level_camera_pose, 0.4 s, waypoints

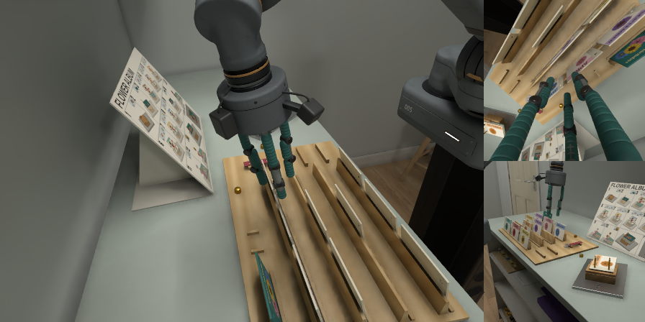R 32 340 414, 18 98 8, 10 6 -99, 45. Camera 461, -5 58 82, 100 9 0
R508585354518598508510506401045

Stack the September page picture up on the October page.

R511585324522597505479510403034
